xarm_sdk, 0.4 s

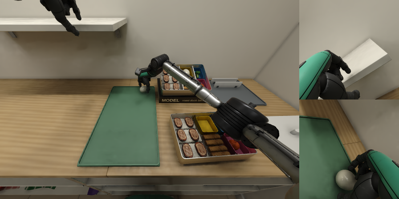R 656 30 34, 0 1 -100, 79 61 1, 36, tips 15 12 125, 16 82 126, 6 44 74, -10 41 66, -21 39 60. L 534 218 365, 59 1 -81, -81 0 -59, 26, tips 15 -19 125, 15 -75 125, 7 -43 74, -10 -41 66, -21 -39 60. Base. Head 0 34. Camera 154 0 400, 74 -1 -67, -1 -100 0
right.set_servo_cartesian([655.8, 30.2, 33.9, 179.6, -0.8, 127.4])
right.set_gripper_position(316)
right.move_thumb(14.9, 12.0, 124.8)
right.move_index(15.5, 81.9, 125.8)
right.move_middle(6.1, 43.6, 74.5)
right.move_ring(-9.7, 40.6, 65.7)
right.move_little(-21.2, 39.1, 59.7)
left.set_servo_cartesian([534.2, 217.6, 365.4, -143.8, 0.4, -89.6])
left.set_gripper_position(227)
left.move_thumb(15.0, -18.5, 124.5)
left.move_index(14.9, -74.8, 125.2)
left.move_middle(6.5, -43.4, 74.1)
left.move_ring(-10.1, -40.6, 65.6)
left.move_little(-21.2, -38.9, 59.8)
base.move(0.0, 0.0, 0.0)
head.move(-0.3, 33.8)

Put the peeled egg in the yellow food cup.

right.set_servo_cartesian([656.3, 31.4, 35.0, 179.6, -0.8, 127.4])
right.set_gripper_position(307)
right.move_thumb(14.8, 14.0, 124.8)
right.move_index(15.0, 79.8, 125.8)
right.move_middle(6.1, 43.6, 74.6)
right.move_little(-20.7, 39.2, 59.2)
left.set_servo_cartesian([534.2, 217.4, 365.4, -143.8, 0.4, -89.6])
left.set_gripper_position(229)
left.move_thumb(15.0, -18.3, 124.5)
left.move_index(14.9, -74.5, 125.2)
left.move_middle(6.5, -43.5, 74.3)
left.move_ring(-10.2, -40.6, 65.1)
left.move_little(-20.8, -38.8, 59.9)
base.move(0.0, -0.1, 0.0)
